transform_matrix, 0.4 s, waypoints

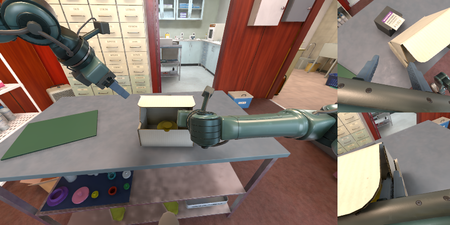R 503 -86 135, 89 -4 -45, -7 -100 -5, 3. L 476 156 253, 53 -30 -79, -71 -66 -23, 64. Base. Head 0 34. Camera 117 0 406, 83 0 -56, 0 -100 0
right matrix: 0.444 -0.066 0.894 0.503 -0.070 -0.997 -0.038 -0.086 0.893 -0.046 -0.447 0.135; gripper: 0.003
left matrix: 0.459 -0.714 0.529 0.476 -0.687 -0.663 -0.299 0.156 0.564 -0.226 -0.794 0.253; gripper: 0.064
base: 0.000 0.000 0.000
head: 0.000 0.600

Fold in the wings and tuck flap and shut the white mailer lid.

right matrix: 0.452 -0.068 0.890 0.503 -0.070 -0.997 -0.040 -0.086 0.889 -0.045 -0.455 0.133; gripper: 0.005
left matrix: 0.234 -0.929 0.286 0.486 -0.904 -0.316 -0.287 0.081 0.357 -0.192 -0.914 0.270
